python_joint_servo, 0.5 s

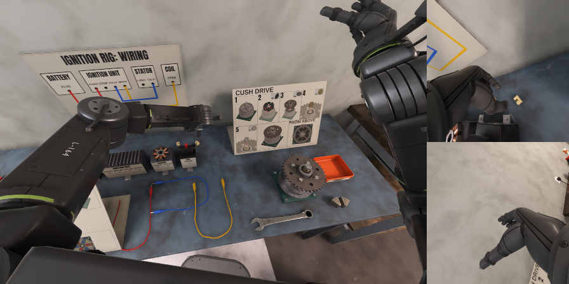R joints 49 41 -24 135 5 -74 140, 541 -183 587, 77 61 17, 61 -79 4, 81, tips 13 -10 103, 18 89 104, 3 90 105, -11 90 102, -24 88 86. L joints 80 19 -112 69 50 -71 110, 628 151 97, 0 0 -100, -74 -67 0, 17, tips 13 -19 104, 13 -61 106, 5 -36 62, -9 -34 55, -18 -33 50. Torso joints 862. Base. Camera 130 8 675, 62 8 -78, 12 -99 0
right.servo_j([0.857, 0.721, -0.421, 2.360, 0.082, -1.283, 2.437])
right.gripper.move(0.081)
right.move_thumb(0.013, -0.010, 0.103)
right.move_index(0.018, 0.089, 0.104)
right.move_middle(0.003, 0.090, 0.105)
right.move_ring(-0.011, 0.090, 0.102)
right.move_little(-0.024, 0.088, 0.086)
left.servo_j([1.388, 0.328, -1.948, 1.203, 0.871, -1.247, 1.926])
left.gripper.move(0.017)
left.move_thumb(0.013, -0.019, 0.104)
left.move_index(0.013, -0.061, 0.106)
left.move_middle(0.005, -0.036, 0.062)
left.move_ring(-0.009, -0.034, 0.055)
left.move_little(-0.018, -0.033, 0.050)
torso.move(0.862)
base.move(0.000, 0.000, 0.000)

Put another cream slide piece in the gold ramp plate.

right.servo_j([0.857, 0.722, -0.421, 2.360, 0.084, -1.282, 2.437])
left.servo_j([1.277, 0.213, -1.940, 0.960, 0.870, -1.199, 1.937])
left.move_thumb(0.013, -0.019, 0.105)
left.move_index(0.013, -0.060, 0.105)
left.move_little(-0.018, -0.032, 0.050)
